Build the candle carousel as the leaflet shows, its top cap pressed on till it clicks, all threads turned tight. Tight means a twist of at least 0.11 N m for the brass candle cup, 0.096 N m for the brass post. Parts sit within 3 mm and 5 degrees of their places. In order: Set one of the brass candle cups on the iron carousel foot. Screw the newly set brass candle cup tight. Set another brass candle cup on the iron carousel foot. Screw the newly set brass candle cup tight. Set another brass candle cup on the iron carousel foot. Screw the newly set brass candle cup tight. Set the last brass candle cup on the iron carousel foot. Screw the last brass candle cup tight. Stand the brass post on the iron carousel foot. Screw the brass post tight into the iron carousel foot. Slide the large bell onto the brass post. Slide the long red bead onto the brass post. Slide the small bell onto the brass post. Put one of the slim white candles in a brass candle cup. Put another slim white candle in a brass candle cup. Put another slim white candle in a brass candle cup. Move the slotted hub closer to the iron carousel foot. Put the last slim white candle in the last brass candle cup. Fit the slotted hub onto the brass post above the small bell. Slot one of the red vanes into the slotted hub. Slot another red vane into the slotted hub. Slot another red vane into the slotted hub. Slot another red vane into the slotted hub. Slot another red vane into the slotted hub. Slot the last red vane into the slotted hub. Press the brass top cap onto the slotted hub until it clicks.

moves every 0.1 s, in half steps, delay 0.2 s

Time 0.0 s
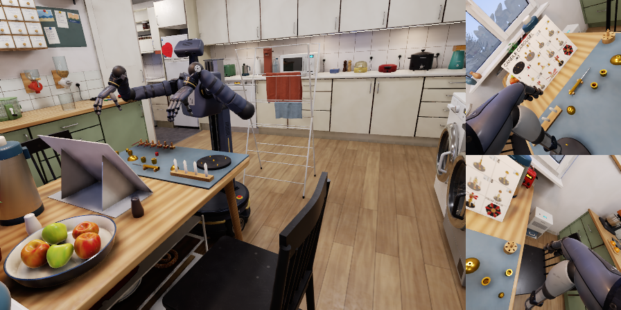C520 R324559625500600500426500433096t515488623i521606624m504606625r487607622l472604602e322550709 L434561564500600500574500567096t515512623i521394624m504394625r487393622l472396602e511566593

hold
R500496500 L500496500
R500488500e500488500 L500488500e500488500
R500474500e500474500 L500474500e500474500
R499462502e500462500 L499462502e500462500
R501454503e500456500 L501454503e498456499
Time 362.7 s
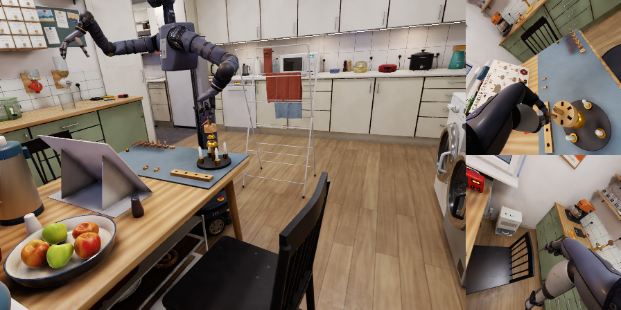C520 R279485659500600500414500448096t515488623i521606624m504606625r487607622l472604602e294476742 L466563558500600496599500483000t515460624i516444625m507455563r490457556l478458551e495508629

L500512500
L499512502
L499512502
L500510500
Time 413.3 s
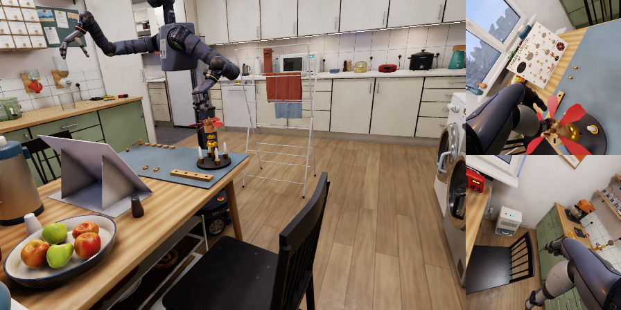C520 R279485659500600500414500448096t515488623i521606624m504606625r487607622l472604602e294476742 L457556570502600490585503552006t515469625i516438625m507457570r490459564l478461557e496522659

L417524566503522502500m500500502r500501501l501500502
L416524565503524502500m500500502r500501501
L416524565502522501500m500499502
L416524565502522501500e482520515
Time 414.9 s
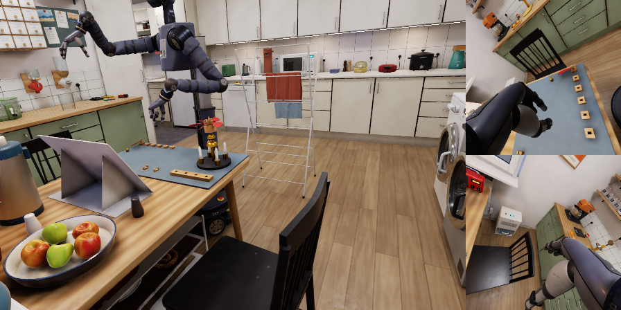C520 R279485659500600500414500448096t515488623i521606624m504606625r487607622l472604602e294476742 L387580628499600496599501489007t515469625i516437625m507456574r490460566l479461559e478540668

L420536566502522501500e444530494
L420536566503522499500e449522472
L419536563503522499500e444522469
L420536561503522499500e442520465
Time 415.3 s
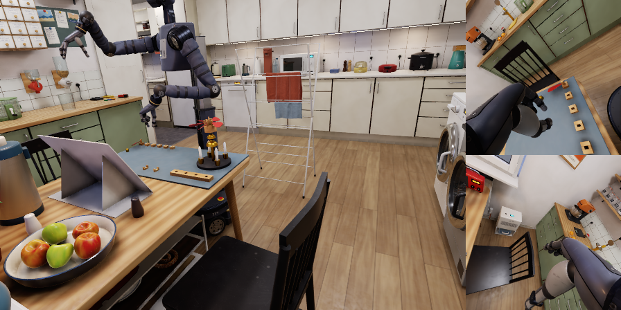C520 R279485659500600500414500448096t515488623i521606624m504606625r487607622l472604602e294476742 L370588642499600498596500473007t515469625i516437625m507456574r490460566l479461559e466547666

L426536559503522499500e441518463
L434538553502522501500
L447538542502516501500e451510484
L459536532502510501500e464504478
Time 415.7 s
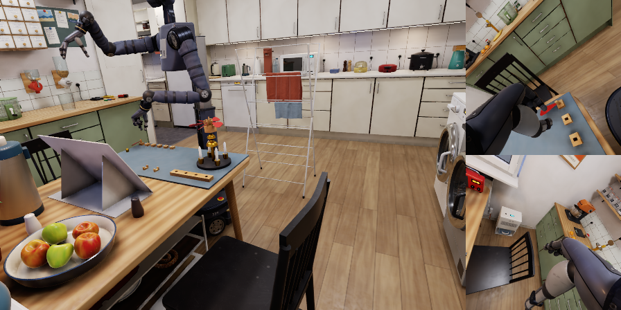C520 R279485659500600500414500448096t515488623i521606624m504606625r487607622l472604602e294476742 L354596655500600499591499458007t515469625i516437625m507456574r490460566l479461559e453551659

L475536520e479502484
L487536511e489502496
L495524504
hold
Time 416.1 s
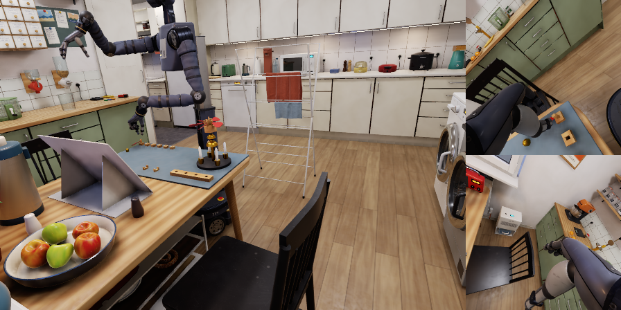C520 R279485659500600500414500448096t515488623i521606624m504606625r487607622l472604602e294476742 L346604662500600500588500452007t515469625i516437625m507456574r490460566l479461559e445553655

hold
hold
L500512500500498500500
L497524501
L497528501500498500500
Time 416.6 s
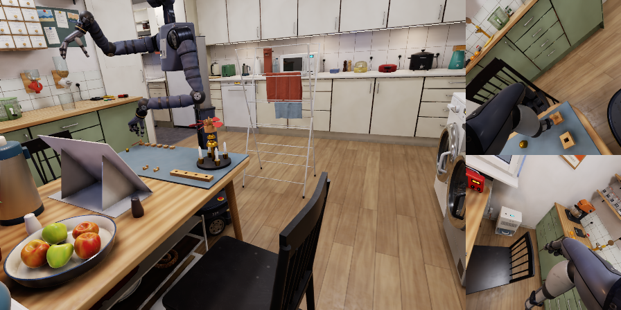C520 R279485659500600500414500448096t515488623i521606624m504606625r487607622l472604602e294476742 L346606662500600500588500452007t515469625i516437625m507456574r490460566l479461559e444553655

L497526501t500494500i500504500e498498492
L500520500i500505500e500498488
L501512498t500493499i500505500
Lt500494499i501505500
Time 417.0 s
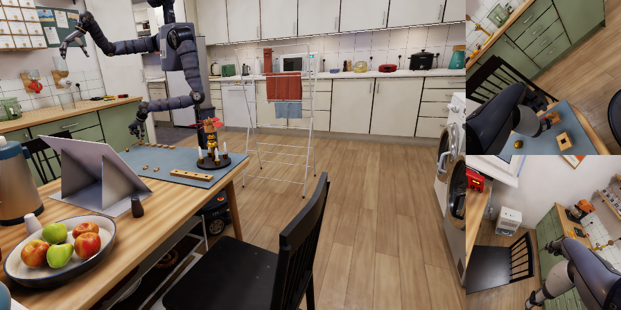C520 R279485659500600500414500448096t515488623i521606624m504606625r487607622l472604602e294476742 L345611662500600500588500453006t515468625i516438625m507456574r490460566l479461559e443553655

Lt500495500i501505500
Lt500499499i500502499
Lt501495498i501506498m500500499r500500499l500500499
Lt501492496i501509496m500500497r500500497l500500497
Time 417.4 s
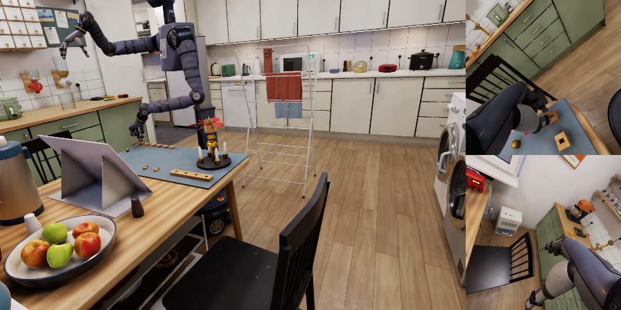C520 R279485659500600500414500448096t515488623i521606624m504606625r487607622l472604602e294476742 L345613662500600500588500453000t515461625i516443626m507456574r490460566l479461559e443553655

Lt501492497i501508497l501500497
Li501508497m500500497r500500497
Lm500500497r500500497l501499498
Lm500500497l500500498
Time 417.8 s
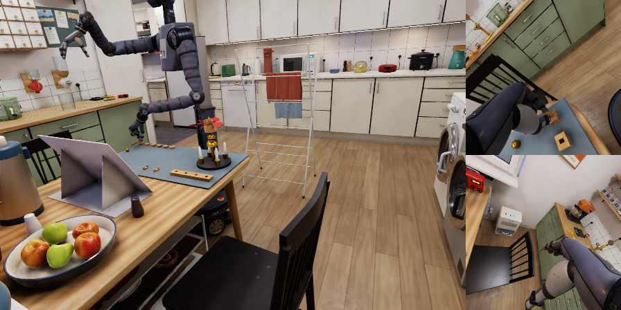C520 R279485659500600500414500448096t515488623i521606624m504606625r487607622l472604602e294476742 L345613662500600500588500453000t515461624i516444625m507456572r490460564l479461557e443553655

Lm500500497r500500497l500500498
L500496500m500500497r500500497l500500498
L500472500
L506446494500498500500t501492498m500500497r500499498l500499498
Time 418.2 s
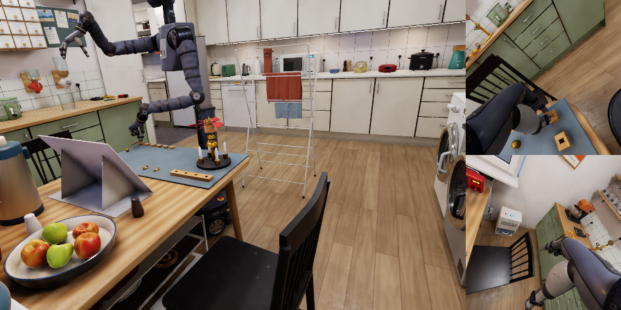C520 R279485659500600500414500448096t515488623i521606624m504606625r487607622l472604602e294476742 L345613662500600500588500453000t515461624i516444625m507456568r491460561l479461555e443553655

L521428475500490500500
L538424452500480500500m500500497r499499498
L553432433500468500500e556486502
L562446422501460498500m500499498r499499499l500499499e560484511
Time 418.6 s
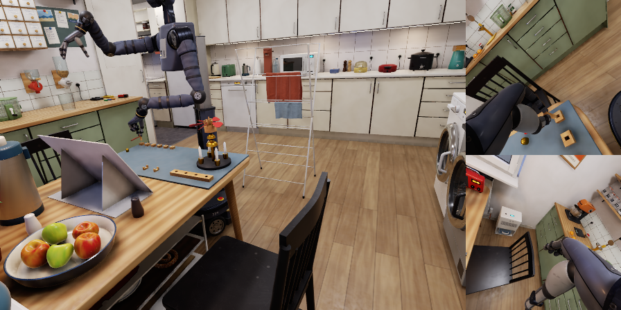C520 R279485659500600500414500448096t515488623i521606624m504606625r487607622l472604602e294476742 L347603660500600500590500456000t515461624i516444625m507456565r491459558l479460552e446552653

L564454417501458498500
L564458417498458499500
L564458417498460499500r500498499
L565458415500460500500e544482511
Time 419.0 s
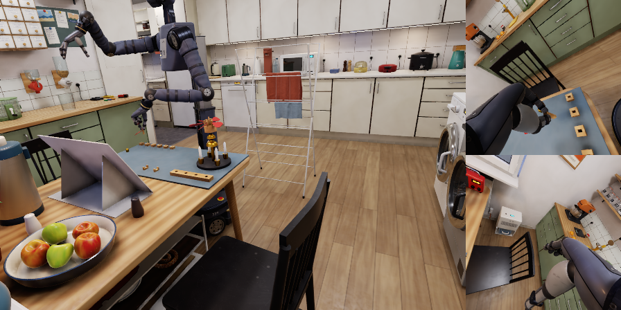C520 R279485659500600500414500448096t515488623i521606624m504606625r487607622l472604602e294476742 L359590644500600500598500481000t515461624i516444625m507455563r490458557l478459551e459548654

L564460417500460500500e538482514
L568460419500460500500e535482515
L571460421499458497500
L572460423499458497500
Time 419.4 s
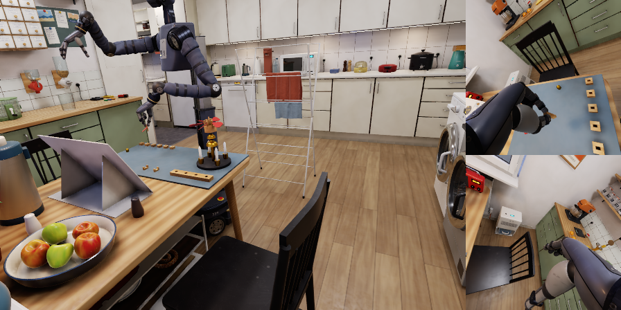C520 R279485659500600500414500448096t515488623i521606624m504606625r487607622l472604602e294476742 L374580624499600500599501514000t515461624i516444625m507455562r490457556l478459551e471543656

L576460425498458499500
L578462429500458500500
L583464434500458500500
L584464435500458500500e515490518
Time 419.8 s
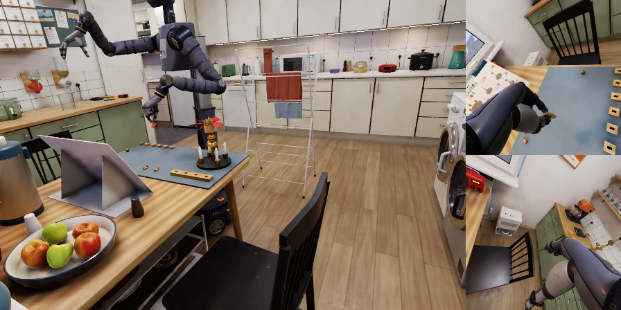C520 R279485659500600500414500448096t515488623i521606624m504606625r487607622l472604602e294476742 L388573609500600500591500540000t515461624i516444625m507455562r490457556l478459551e476540659

L588464437499460497500e512492516
L590464440499460497500e512492511
L593466444499460497500
L594468449500458500500
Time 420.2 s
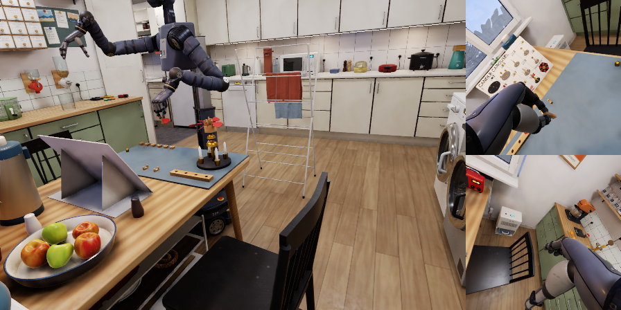C520 R279485659500600500414500448096t515488623i521606624m504606625r487607622l472604602e294476742 L406565595499600500575500566000t515461624i516444625m507455562r490457556l478459551e480538662

L597470453500458500500
L600472455501460498500
L601470458499460497500
L603470459498460499500
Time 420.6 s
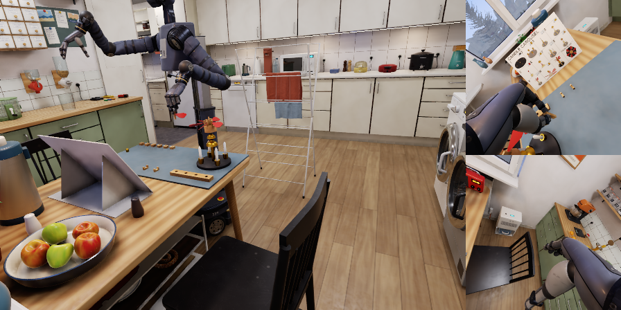C520 R279485659500600500414500448096t515488623i521606624m504606625r487607622l472604602e294476742 L426558583499600500552500586000t515461624i516444625m507455562r490457556l478459551e483536664

L602472461500460500500
L602472461501460498500
L599478461499458497500
L596486464499458497500
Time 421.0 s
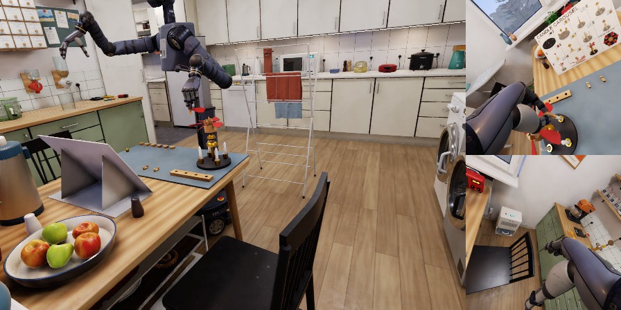C520 R279485659500600500414500448096t515488623i521606624m504606625r487607622l472604602e294476742 L447552574499600500525500597000t515461624i516444625m507455562r490457556l478459551e485534664

L578502470500464500500
L561518477500474500500
L539536483
L524548490499496497500
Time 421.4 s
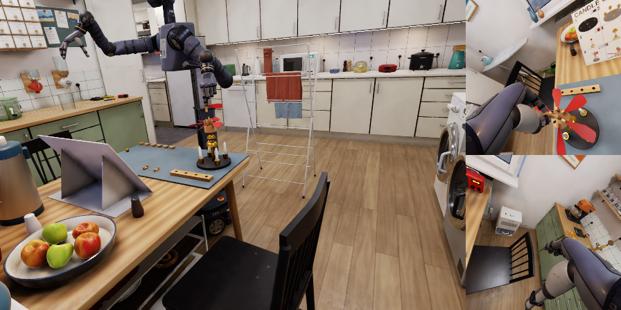C520 R279485659500600500414500448096t515488623i521606624m504606625r487607622l472604602e294476742 L467549566499600500495500600000t515461624i516444625m507455562r490457556l478459551e486533661

L511550497
L502546501
L499528502
hold
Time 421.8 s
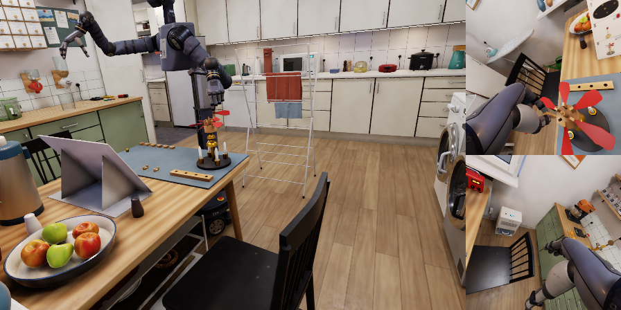C520 R279485659500600500414500448096t515488623i521606624m504606625r487607622l472604602e294476742 L473558564500600500490500599000t515461624i516444625m507455562r490457556l478459551e484535662

hold
hold
L500500500499498497500
L497500501498496495500
L494502503498492492500
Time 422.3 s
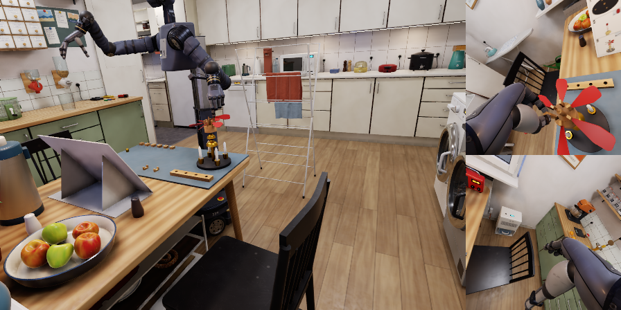C520 R279485659500600500414500448096t515488623i521606624m504606625r487607622l472604602e294476742 L473561564500600500490500599000t515461624i516444625m507455562r490457556l478459551e483536664

L493502505497490489500
L493502505497490489500
L494502503498492492500
L497502501498496495500
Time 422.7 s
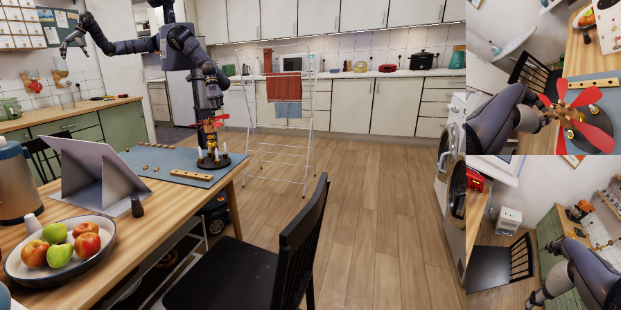C520 R279485659500600500414500448096t515488623i521606624m504606625r487607622l472604602e294476742 L472562564506600498485502599000t515461624i516444625m507455562r490457556l478459551e481537664

L500500500
L500502500
L500506500
L500510500
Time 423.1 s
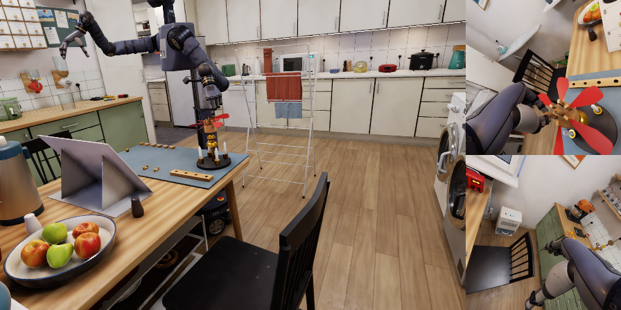C520 R279485659500600500414500448096t515488623i521606624m504606625r487607622l472604602e294476742 L472562564510599497481504598000t515461624i516444625m507455562r490457556l478459551e480538665

L500512500
L500512500
L500512500
L502512501
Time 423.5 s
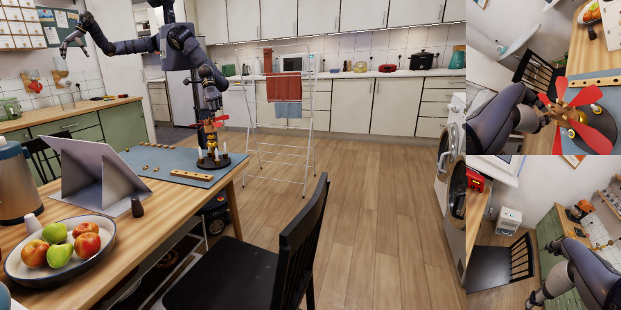C520 R279485659500600500414500448096t515488623i521606624m504606625r487607622l472604602e294476742 L472564564510599497481504598000t515461624i516444625m507455562r490457556l478459551e479539665

L502510501
hold
hold
hold
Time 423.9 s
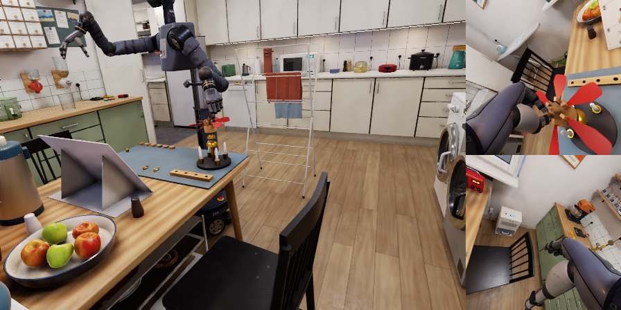C520 R279485659500600500414500448096t515488623i521606624m504606625r487607622l472604602e294476742 L472566564510599497481504598000t515461624i516444625m507455562r490457556l478459551e479539666

L500500500500496500500t501495499i501504499
L499500502500492500500t500499500i500501500
Lt500501500i500499500
Lt500503500i500498500
Lt500504500i499497500
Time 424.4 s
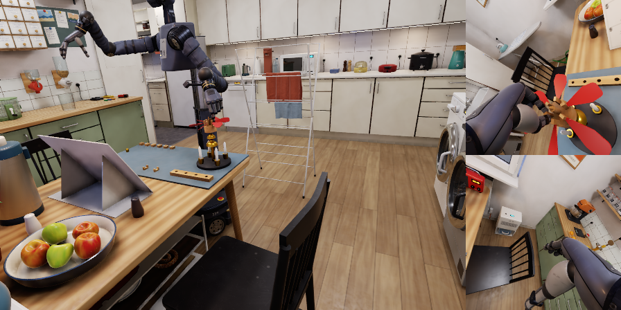C520 R279485659500600500414500448096t515488623i521606624m504606625r487607622l472604602e294476742 L472567565510599498479504598000t515461625i516443626m507455562r490457556l478459551e478540666

L500498500
L500488500t500503500i500498500m500500502r500501502l500501502
L500478500m500502507r500502506l500502505
L500476500i500499500m500501505r500501504l500501504
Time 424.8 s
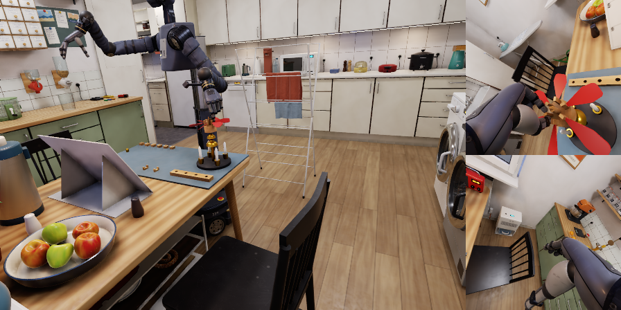C520 R279485659500600500414500448096t515488623i521606624m504606625r487607622l472604602e294476742 L472567565510599498478504597002t515465625i516441626m507455562r490457556l478459551e478540666

L500478500t500501500m499501507r500503504
Lm499500505r500502504l501500502
Lm500500505
L500498500
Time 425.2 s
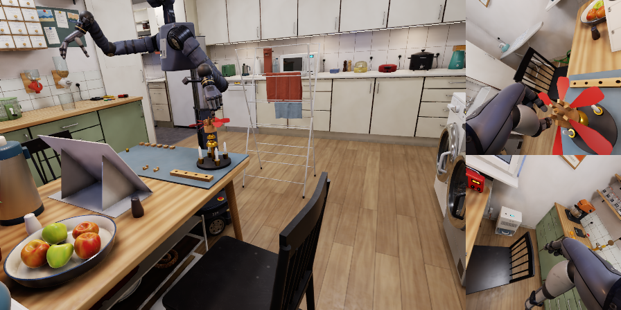C520 R279485659500600500414500448096t515488623i521606624m504606625r487607622l472604602e294476742 L472562565510599498478504597004t515467624i516439626m507456569r490459561l478460555e479539664

L500498500r500500502l500500502
Lr500499502
Ll500500502
Lt500501500i500497500m499500501
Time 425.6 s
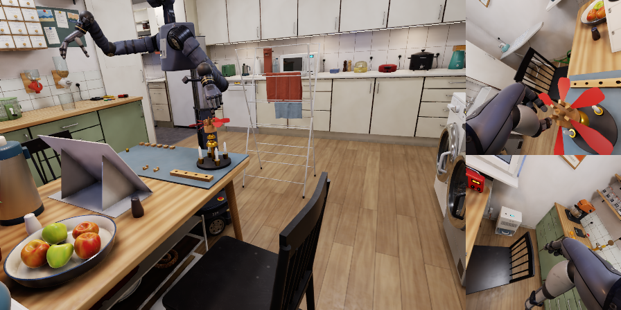C520 R279485659500600500414500448096t515488623i521606624m504606625r487607622l472604602e294476742 L472561565510599498478504597004t515467624i516439626m507456574r490461565l478460558e479539664

Lt500511502i500486502m499500511
Lt500526502i501473502m498486535
Lt500535500i505466500m498463546
Lt500533497i507471497m499443536
Lt500521496i506482496m502458515
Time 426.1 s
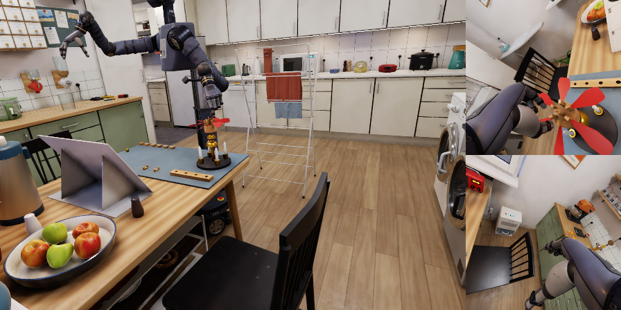C520 R279485659500600500414500448096t515488623i521606624m504606625r487607622l472604602e294476742 L472561565510599498478504597023t515478626i516425628m505455589r490460566l478460559e479539664

Lm502476502
Li502497499m502488500
hold
Lm500496500
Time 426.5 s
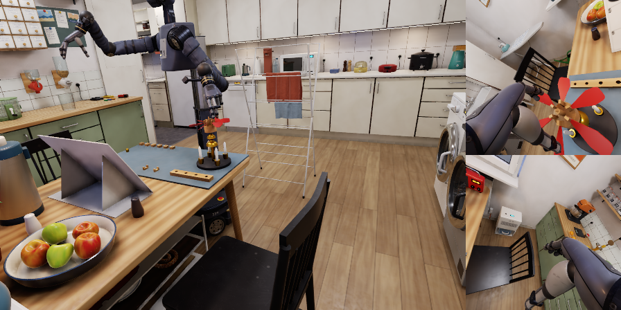C520 R279485659500600500414500448096t515488623i521606624m504606625r487607622l472604602e294476742 L472561565510599498478504597096t515511623i523395624m506401625r490460566l478460559e479539664

L494490503
L481472510
L463466518500510500500t500487501i500512501m500508500
L441480529502534501500t500483501i500516501m500512500
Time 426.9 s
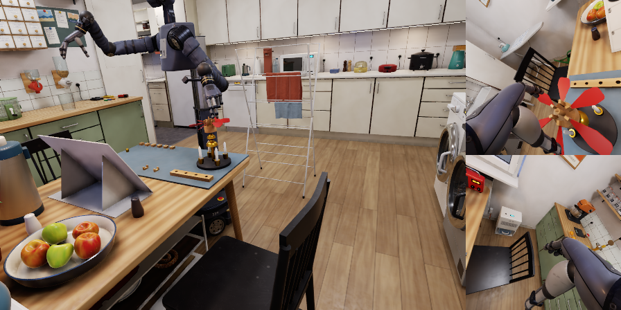C520 R279485659500600500414500448096t515488623i521606624m504606625r487607622l472604602e294476742 L471561565510599498478504597096t515512623i524394624m506393625r490460566l478460559e479539664

L421500539501552503500t500485501i500514501m500512500
L409516545501558503500t500486500i500512500m500512500
L404524550501558503500t500486500i500512500m500512500
L401528550501556503500t500487500i500511500m500512500
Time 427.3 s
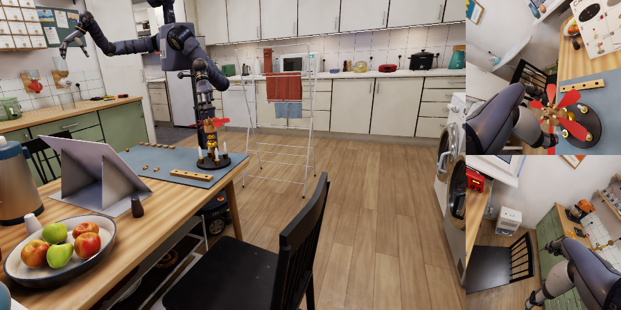C520 R279485659500600500414500448096t515488623i521606624m504606625r487607622l472604602e294476742 L460557570509599496499504600074t515496624i524410625m506405625r490460566l478460559e481538667

L399528549503556504500t500489500i500512500m500512500
L399528547503556504500t500491500i500511500m500512500
L400530548503556502500t500499500i500506500m500512500
L400532548503556502500t500498500i500503500m500505500
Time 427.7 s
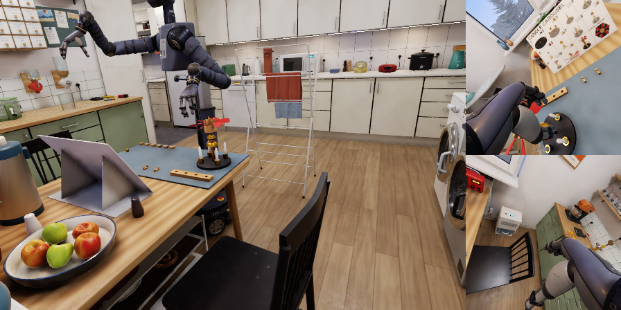C520 R279485659500600500414500448096t515488623i521606624m504606625r487607622l472604602e294476742 L439562581506600494539503592044t515481624i524424626m506420625r490460566l478460559e483535673

L400532548501556503500t500501500m500500499
L400532548501554503500t501496499i499504499m500501499r500500499l501500499
L400534548503554502500t500498500i500501500m500503500r500500499l501501500
L401536546503556502500t500498500i500501500m500501500
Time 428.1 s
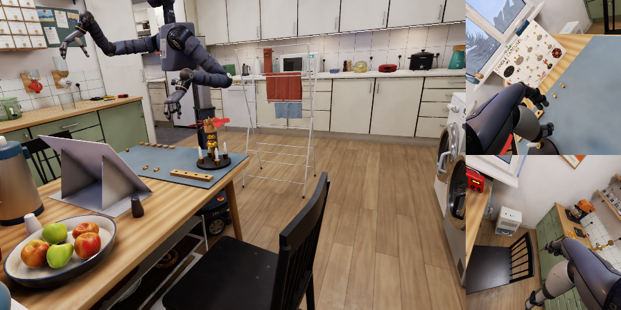C520 R279485659500600500414500448096t515488623i521606624m504606625r487607622l472604602e294476742 L418568591503600494572503569032t515477624i524431626m506429625r490460566l478460559e485534670

L404538545503556502500t500495499i500502499m500502499r500500498l500500499
L404538545502556501500t500499500i500501500m500501500r500500501l500500501
L401538546502556501500t500496500i500501500m500502500r500500499l500500499
L401540546503556499500t500495499i500502500m500503500r500500497l500500497e449520423
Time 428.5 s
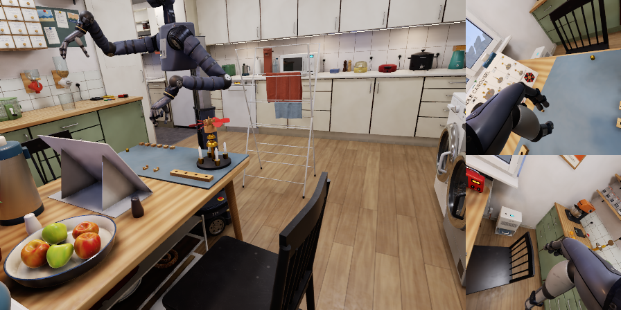C520 R279485659500600500414500448096t515488623i521606624m504606625r487607622l472604602e294476742 L397576602500600495594502535027t515474624i524433625m506431624r490460565l479461559e483535658

L404542545503556499500t500502500i500498500m500500501r500500501l500500501e435522427
L402542544502556501500t500504501r500500502l500500502e425522433
L402544544502556501500r500500502l500500502e415522439
L404544545503556499500m500499500e403522448
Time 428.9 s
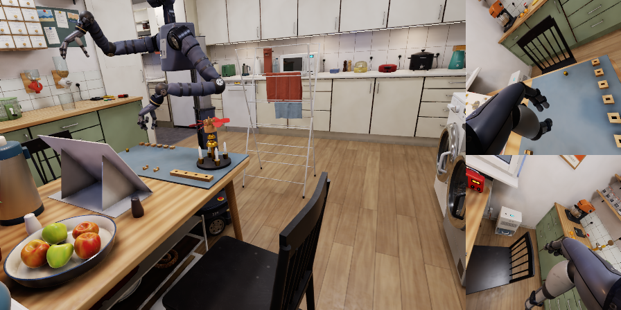C520 R279485659500600500414500448096t515488623i521606624m504606625r487607622l472604602e294476742 L377584612499600497600501495021t515470623i524435625m506433625r490460564l479461557e473539643

L405544543503556499500e394520457
L404544545503556499500e383518467
L408544543503556499500e380514477
L417542539501556498500
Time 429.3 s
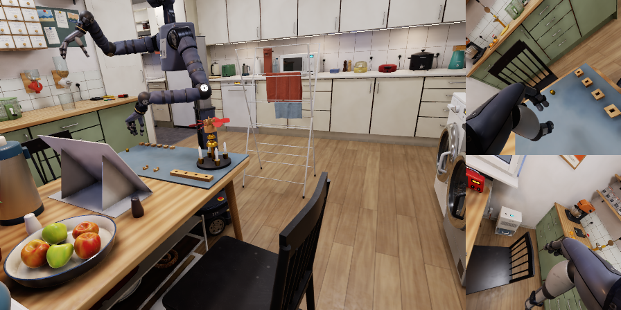C520 R279485659500600500414500448096t515488623i521606624m504606625r487607622l472604602e294476742 L357594622499600499589500455028t515475625i524432625m506432625r490460566l478461559e453544632

L432540531500548500500
L448536524500530500500
L465536517500514500500
L479538513
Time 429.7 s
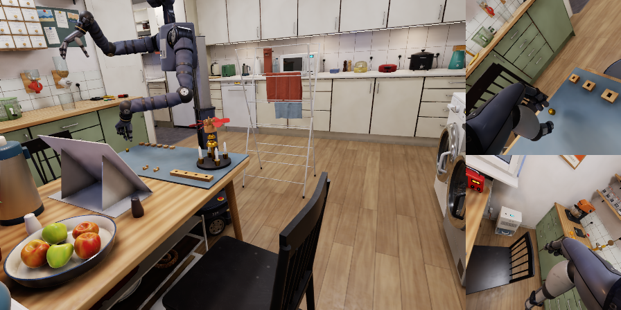C520 R279485659500600500414500448096t515488623i521606624m504606625r487607622l472604602e294476742 L339603631500600500565500424028t515475625i524432625m506432625r490460566l478461559e428545628

L489534508
L495518502
hold
hold
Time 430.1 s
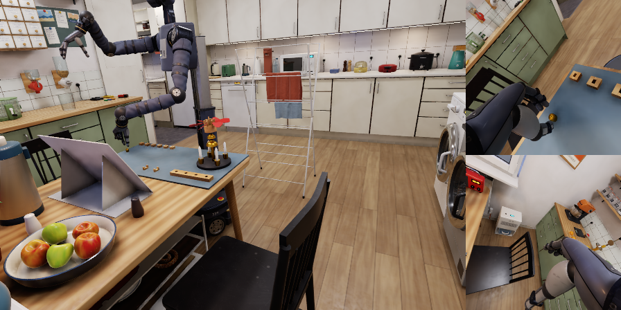C520 R279485659500600500414500448096t515488623i521606624m504606625r487607622l472604602e294476742 L334611634500600500560500420028t515475625i524432625m506432625r490460566l478461559e419545630

hold
hold
L500514500
L497528501
L497532501
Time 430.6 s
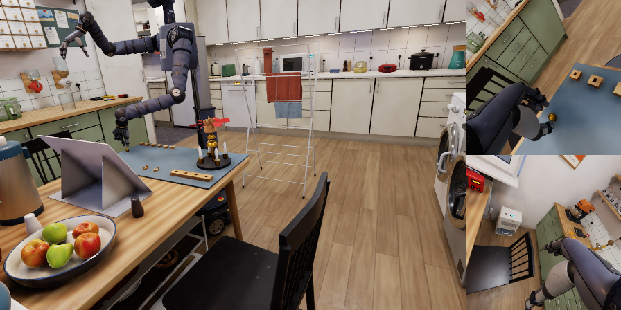C520 R279485659500600500414500448096t515488623i521606624m504606625r487607622l472604602e294476742 L334612633500600500560500420028t515475625i524432625m506432625r490460566l478461559e419545631

L497530501t500495500i500503500m500504500
L500522500t500494500i500504500m500505500
L500512500t500494500i500504500m500505500
Lt500495500i500504500m500505500
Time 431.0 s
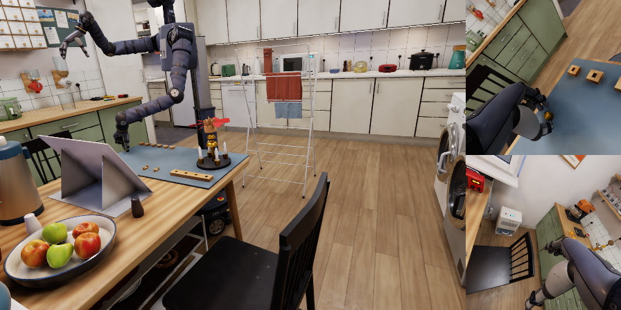C520 R279485659500600500414500448096t515488623i521606624m504606625r487607622l472604602e294476742 L333619633500600500560500420024t515472625i524433625m506434625r490460566l478461559e416546632

Lt500495500i500504500m500505500
Lt500495500i500504500m500505500
Lt500500499i500504500m500501499
L502500501t500500499i500505500m500500499
